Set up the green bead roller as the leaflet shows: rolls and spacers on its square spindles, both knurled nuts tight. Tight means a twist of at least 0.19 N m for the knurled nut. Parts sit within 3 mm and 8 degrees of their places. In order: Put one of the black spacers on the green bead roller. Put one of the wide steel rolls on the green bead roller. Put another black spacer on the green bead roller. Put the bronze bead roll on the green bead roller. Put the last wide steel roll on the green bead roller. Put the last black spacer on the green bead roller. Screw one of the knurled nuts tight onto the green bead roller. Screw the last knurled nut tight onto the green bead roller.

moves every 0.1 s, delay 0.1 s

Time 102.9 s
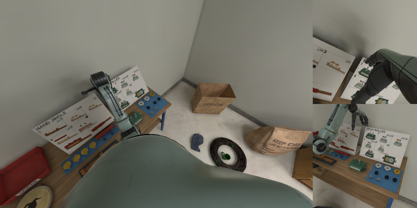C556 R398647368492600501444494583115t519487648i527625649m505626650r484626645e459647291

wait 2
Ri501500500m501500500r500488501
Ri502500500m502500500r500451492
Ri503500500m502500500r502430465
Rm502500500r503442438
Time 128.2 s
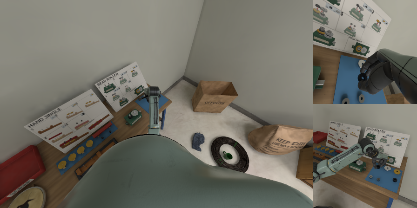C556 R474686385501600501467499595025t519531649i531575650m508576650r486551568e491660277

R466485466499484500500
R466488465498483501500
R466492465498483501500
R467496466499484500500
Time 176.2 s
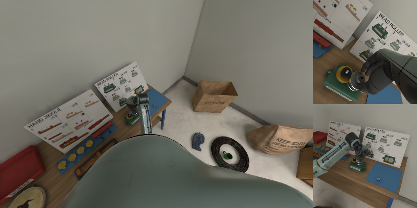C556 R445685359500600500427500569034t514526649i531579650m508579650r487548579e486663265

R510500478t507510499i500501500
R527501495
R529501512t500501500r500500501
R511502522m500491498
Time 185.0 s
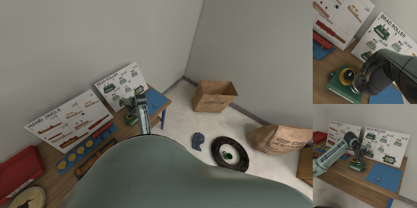C556 R443685356500600500427500569035t515525650i531579650m508579650r487548580e486663265

R526500494t503505499
R529500512t500501500
R512502522m499491498
R492501524t499499500m499490497
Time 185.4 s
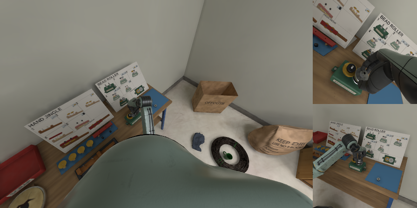C556 R452685356499600500427499568034t520533649i534587651m508584651r487548580e489664261

R477500508i498493499m500497499
R473499490500499500500i499498500m500501500
R490499486501492500500i499500500
R510500492501485500500t510509500i500501500
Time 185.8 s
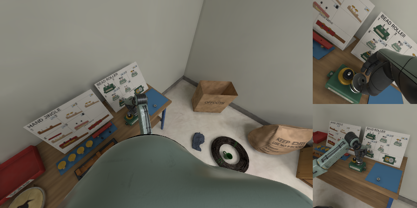C556 R443685357500600499426501567036t513524649i530579650m508579649r487548580e486663265

R513501499500477500500t506509499
R506501501499471501500t502504499
R502500502499472501500t499500500
R501499500499477500500
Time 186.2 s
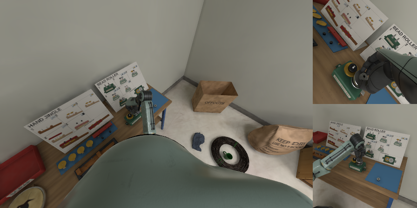C556 R447685356500600500407500536027t521534648i530580650m508580649r487548580e487662270

R500499499500486500500
Rt499499500
hold
hold
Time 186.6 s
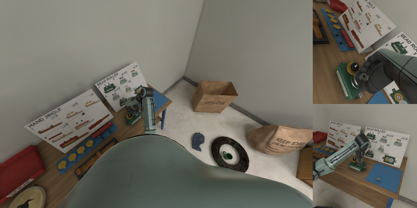C556 R448685356500600500402500520028t520532649i530580650m508580649r487548580e488660276

Rt500504500i500497500m500497500
Rt500505500i500495500m500496500
Rt500505500m500496500
Rt500504500i500495500m500496500
Rt500505498i500497499m500498499
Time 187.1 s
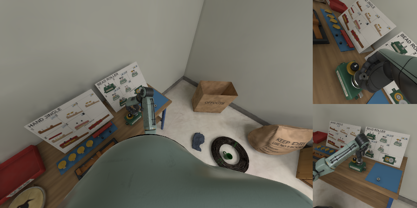C556 R448685356500600500402500520021t520536649i530576650m508577650r487548580e488660276

Rt501516495i499492497m500493497r500500497
Rt503527490i498487495m499488494r500500496
Rt503530489i498486495m499486494
R500499500500504500500r500500496
R499499500500511500500
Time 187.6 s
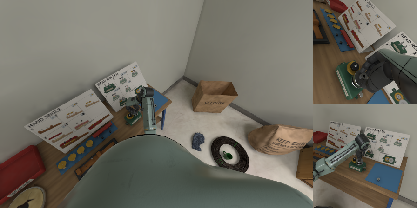C556 R448685356500600500402500520017t520539648i531574649m508575649r487548576e488660276

R499499500500517500500i497486495r500500497
R499499500500519500500r500501497
R499499501500518500500
R500499501500518500500t506529489r500501497
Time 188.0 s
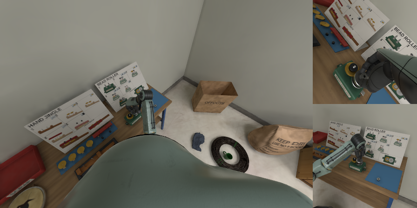C556 R448685356500600500409500541016t517539648i531573649m508575649r487549572e488662271

R500499501501519500500
R500499501501519500500t509529489i498488496r500501497
R500499501500519500500
R500499502500519500500
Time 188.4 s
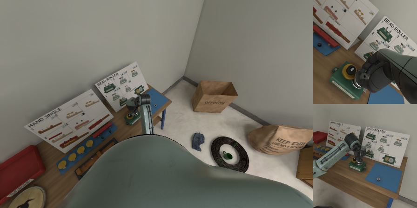C556 R447685356499600500423500564016t514539648i531572649m508576649r487550569e488664264

R500499501500519499500t512529489m499486494r500502499
R500499501501519499500
R500499501501518500500
R500499500500517500500
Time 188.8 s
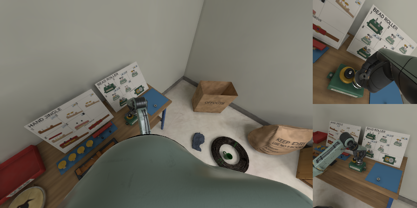C556 R448685356500600500444500583015t515539648i531572649m507575649r487552567e487665259

R499499501500517500500t514529489i497488496
R499500501500516500500
R499499500500516500500
R499499500500515499500t515530488i496487495m500488495
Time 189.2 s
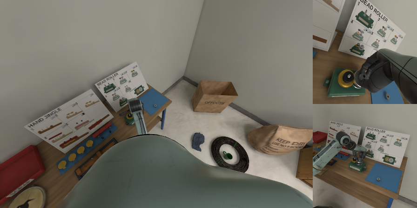C556 R447685356499600500466500594015t514539648i532572649m507574649r487552567e486665256

R499500501500514499500
R499500501500512500500
R500499501500508500500t517530488
hold
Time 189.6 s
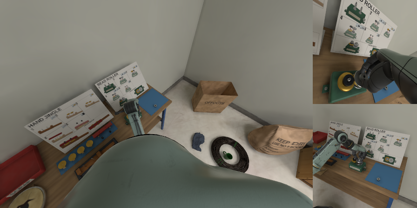C556 R447685356500600500485500599015t513539648i531572649m507574649r487552567e486665256

hold
Rt519530488i497486495
hold
R499500500t510516496i498493498m500494498
R499501500t499500500i500499500m500501500
Rt499500500i500500499
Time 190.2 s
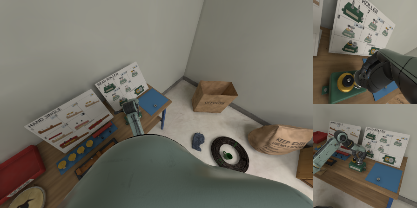C556 R447685356500600500488500599016t514539648i531573650m507574649r487552567e485665255

R499500500t500500499i500501500m500501500
R500493500t501500500m500501500
R501482500t502500500i500501500m500502500
R510479506500497500500t502496500i500504500m500505500r500500501
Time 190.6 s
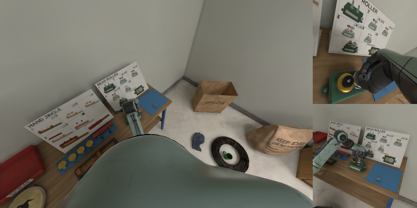C556 R447684356500600500488500599020t512536648i531575650m507576649r487552567e485665256

R526485515499492500500t503491500i500509500m500509500r500498505
R539492522499489500500t504492500r500499506
R544497526500488500500t504496501m501503501r500499506
R544500526500488500500r500499506
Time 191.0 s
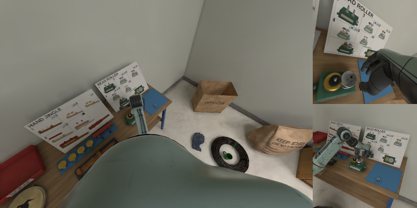C556 R457677362500600500478500598035t516529648i531583650m507584649r487551571e486664263

R543501526500488500500r500498505
R543505526501488499500t501500500r500498504
R543511525501489499500r500499503
R539521522500489500500
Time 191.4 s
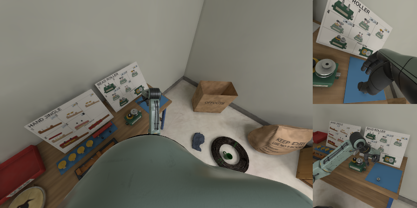C556 R476678374500600500460500592036t518528649i531584650m508584650r487549578e492661273

R532531519500489500500
R522536513501489500500
R512537507501488500500
R505527503501491499500
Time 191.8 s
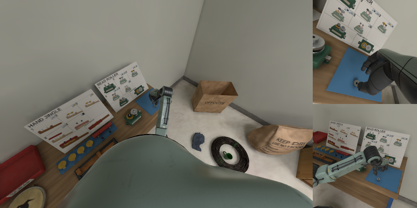C556 R490690382499600499444500583036t519528649i531584650m508584650r487548580e498659279

R501512500
R499503499
R499500499500500500500
hold
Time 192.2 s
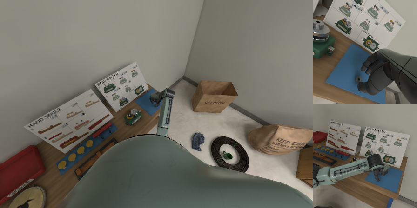C556 R492698383500600500438500578036t519528649i531584650m508584650r487548580e499658280

hold
R500511501
R500521500
R500522500
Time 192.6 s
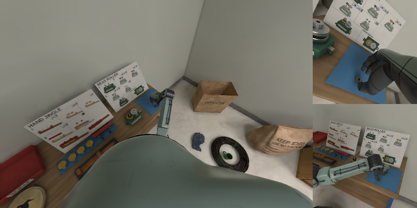C556 R492699383500600500438500578036t519528649i531584650m508584650r487548580e499658280

R500517500
R500510500
hold
hold
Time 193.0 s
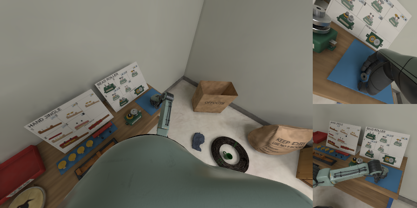C556 R492707383500600500438500578036t519528649i531584650m508584650r487548580e499659279

Rt500502500i499499500m500498500
Rt500505500i499496500m500495500
Ri500496500m500495500
Rt500505500i500496500m500494500
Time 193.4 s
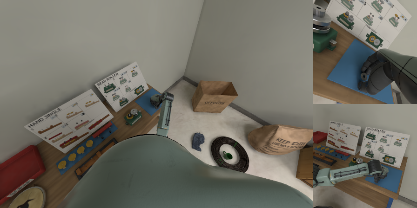C556 R492707383500600500438500578031t519531649i530581650m508580650r487548580e499659279

Rt500505500i500496500m500494500
Rt500505500i500496500m500494500
Rt500505500i500496500m500494500
Rt500500499i500496500m500500499
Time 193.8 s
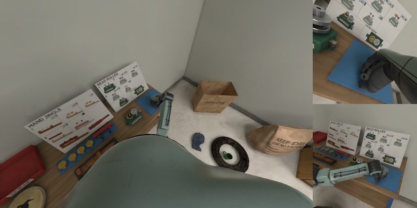C556 R492707383500600500438500578021t519535649i531577650m508574651r487548580e499659279

Rt500500499i500496500
Ri500496500
Rt500503500i500500499m500498500
Rt501510498i499498499m499495499r500500498
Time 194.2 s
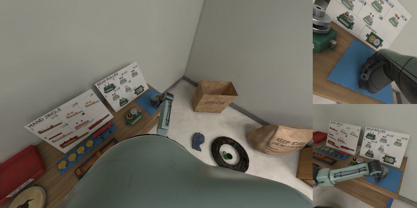C556 R492707383500600500438500578021t519534648i531573650m508575650r487548580e499659279

Rt501512497i499497498m499494498r500500496
Rt501512497i499495499
R500498500m500494498r500500496
R500490500r500500497
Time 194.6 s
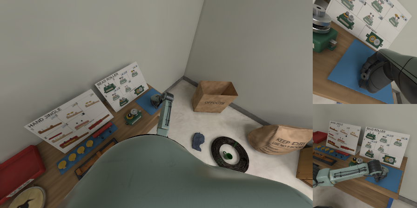C556 R492707383500600500438500578018t519536648i530574650m508573650r487548576e499659279

R498481498500499500500t501511497i499494498r500500497
R491470494500494500500r500501497
R482464489500489500500t501512497m500494497r500501497
R473466483500487500500t501513497m500493497r500501497
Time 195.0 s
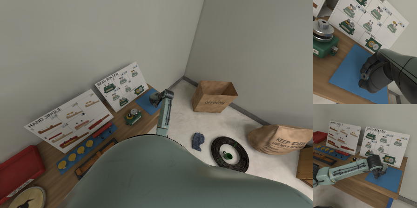C556 R489697381500600500433500574018t519536648i530573650m508573650r487549572e498659279

R465473477499487500500t501514496i499494498r500501497
R461478474499486500500
R459481473499486500500r500501498
R458482473499486501500r500502499
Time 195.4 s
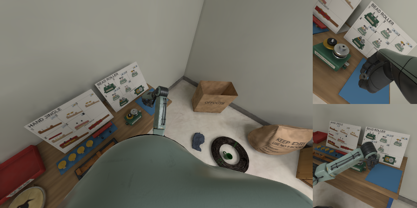C556 R474685371501600501420500560017t519536648i530573649m508573650r487550569e495659278

R458483473499486501500
R459485473499486501500
R458487472499485501500
R457492472499485501500
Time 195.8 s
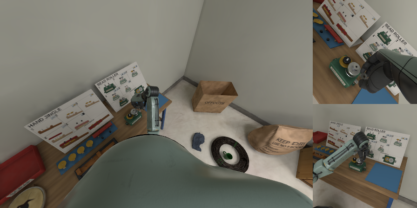C556 R456678359500600501409500542017t519537648i530573649m508573650r487552568e490660275

R459498473499486500500
R469508479499488500500
R479514486500490501500
R490511493
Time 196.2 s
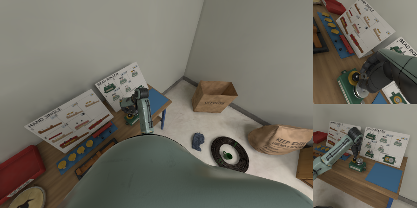C556 R441679349501600500403501523017t519537648i530573649m508573650r487552568e486661273

R497504498499498501500
hold
hold
R500502500501500501500
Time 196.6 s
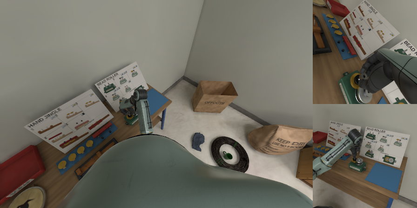C556 R439681348500600500402500520017t519537648i530573649m508573650r487552568e485661272

R500504499
R501505499501500501500
R501505500
R500504500
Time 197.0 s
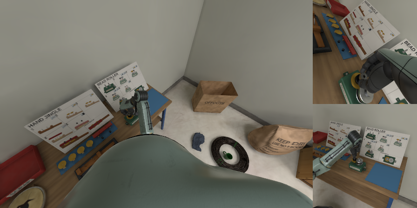C556 R439683348499600501402499520017t519537648i530573649m508573650r487552568e486662270

R500503500
Rt500514496
R500501500
hold
hold
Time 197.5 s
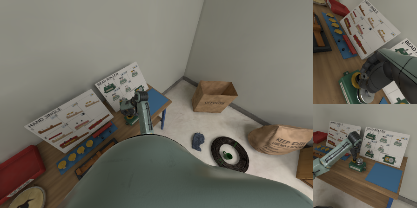C556 R439684348499600501402498520017t519537648i530573649m508573650r487552568e486662270

R500501500500508500500
R500500500500516500500
R500500500500518500500
R500501500500518500500m499492496
